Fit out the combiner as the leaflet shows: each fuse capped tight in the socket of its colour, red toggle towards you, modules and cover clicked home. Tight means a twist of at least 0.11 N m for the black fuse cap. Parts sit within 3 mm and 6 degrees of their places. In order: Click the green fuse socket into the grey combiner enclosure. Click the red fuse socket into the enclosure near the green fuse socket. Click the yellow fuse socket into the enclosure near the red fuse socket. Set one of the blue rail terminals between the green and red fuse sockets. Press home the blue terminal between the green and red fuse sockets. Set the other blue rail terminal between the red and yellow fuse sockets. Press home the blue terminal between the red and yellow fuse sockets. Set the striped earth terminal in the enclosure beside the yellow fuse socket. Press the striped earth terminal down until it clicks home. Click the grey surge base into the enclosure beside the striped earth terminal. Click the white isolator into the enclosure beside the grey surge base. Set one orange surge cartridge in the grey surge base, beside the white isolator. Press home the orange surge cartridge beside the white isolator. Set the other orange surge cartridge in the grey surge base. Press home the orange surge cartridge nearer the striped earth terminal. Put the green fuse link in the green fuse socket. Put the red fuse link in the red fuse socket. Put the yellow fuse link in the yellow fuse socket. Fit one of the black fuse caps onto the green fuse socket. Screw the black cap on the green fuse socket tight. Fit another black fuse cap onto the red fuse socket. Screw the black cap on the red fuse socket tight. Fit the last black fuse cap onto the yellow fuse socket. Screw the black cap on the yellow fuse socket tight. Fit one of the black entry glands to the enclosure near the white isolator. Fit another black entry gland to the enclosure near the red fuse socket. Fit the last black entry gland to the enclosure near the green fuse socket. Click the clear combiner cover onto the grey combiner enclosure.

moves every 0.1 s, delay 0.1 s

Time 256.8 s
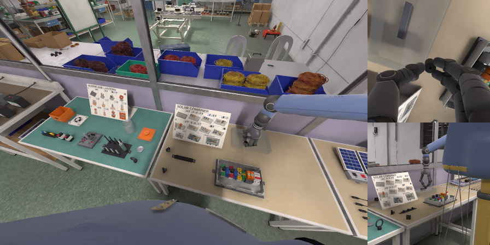C550 R614697363500600500524500403015t500481676i515518677m485518678e675552295

R488499474499464501500e508508489
R489499474499465500500
R488498475499465500500
R487499473499464500500e506505491
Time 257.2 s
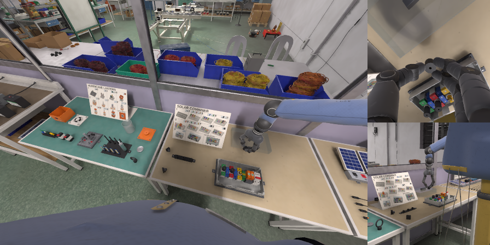C550 R609697352501600499571499430015t500481676i515518677m485518678e676552292

R487499472500464500500
R488499472500464500500
R487498472499464500500
R487499470499465500500e506505491
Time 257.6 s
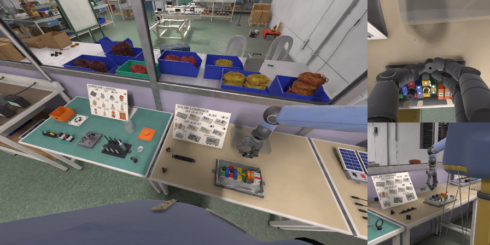C550 R604697340501600499598499478015t500481676i515518677m485518678e678553289

R486499467499465500500
R485499465500466501500e508514484
R484499465500467501500e508515483
R486500465499471500500
